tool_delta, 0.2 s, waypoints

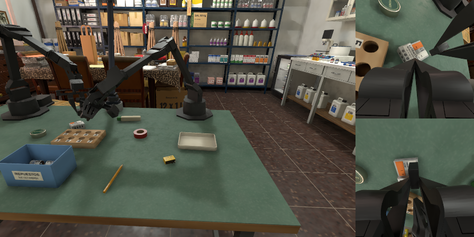R -468 316 807, 10 97 -23, 80 6 60, 13. L -426 324 757, -66 70 27, -3 -39 92, 0. Camera 389, 1 40 92, 100 -1 0

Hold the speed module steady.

R500500500500500500490 L500500500
